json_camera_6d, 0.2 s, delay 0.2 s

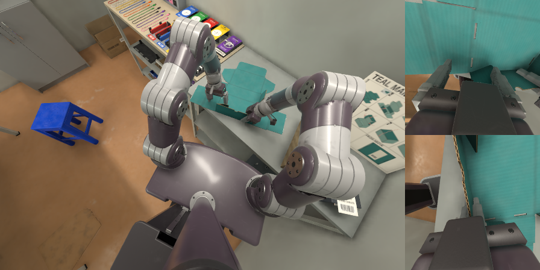R 236 -89 768, -31 21 93, 39 -86 32, 7. L 88 -197 787, 20 45 87, 86 34 -38, 94. Base. Camera 711, 0 -36 -93
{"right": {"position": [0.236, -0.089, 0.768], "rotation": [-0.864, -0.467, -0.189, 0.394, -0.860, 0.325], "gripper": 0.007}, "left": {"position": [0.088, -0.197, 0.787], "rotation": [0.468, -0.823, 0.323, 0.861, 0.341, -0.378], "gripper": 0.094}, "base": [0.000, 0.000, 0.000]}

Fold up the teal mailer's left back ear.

{"right": {"position": [0.237, -0.094, 0.759], "rotation": [-0.863, -0.470, -0.187, 0.397, -0.858, 0.326], "gripper": 0.000}, "left": {"position": [0.096, -0.281, 0.796], "rotation": [0.448, -0.859, 0.248, 0.833, 0.300, -0.466], "gripper": 0.094}, "base": [0.000, 0.000, 0.000]}
